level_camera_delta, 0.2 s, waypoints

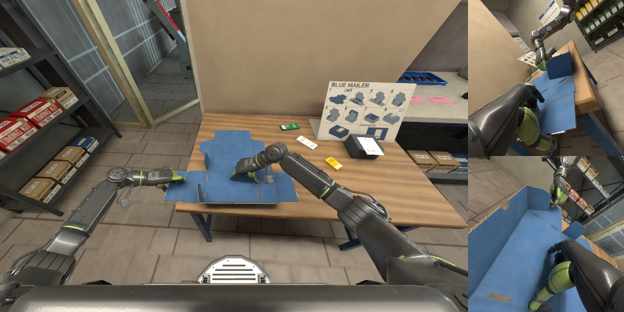R 44 610 371, -1 100 0, -98 -1 18, 73, tips 15 -15 121, 15 104 124, 6 44 74, -10 40 66, -22 39 60. L -247 616 343, 43 89 13, -86 45 -25, 37, tips 16 -11 113, 15 -83 114, 6 -44 74, -10 -40 66, -22 -39 60. Base. Head 0 50. Camera 623, 0 77 64, 100 0 0

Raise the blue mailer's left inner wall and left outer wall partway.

R505513497498500494486t500499500i502488503m500500500r500500500l500500499 L507490501498500507499t500500500i500501500m500500501r500500501l500500500 B500500500
